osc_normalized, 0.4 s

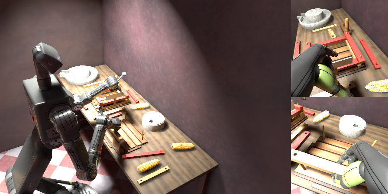R 382 -4 119, 0 48 -88, 100 -1 0, 12, tips 15 27 124, 16 63 125, 6 45 62, -10 43 56, -21 40 52. L 591 278 185, 48 0 -88, 1 -100 1, 72, tips 15 12 123, 16 -105 124, 6 -44 74, -10 -40 66, -21 -39 59. Base. Camera -165 -1171 1175, 48 70 -53, 84 -54 5

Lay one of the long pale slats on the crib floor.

[0.000, 0.000, -0.202, 0.000, 0.000, 0.000, 1.00, 0.000, 0.000, 0.000, 0.000, 0.000, 0.000, 0.000, 0.000, 0.000, 0.000, 0.000, 0.000, 0.000, 0.000, 0.000, 0.000, 0.000, 0.000, 0.000, 0.000, 0.000, -0.49, 0.000, 0.000, 0.000, 0.000, 0.000, 0.000, 0.000, 0.000, 0.000, 0.000, 0.000, 0.000, 0.000, 0.000, 0.000, 0.000, 0.000, 0.000]
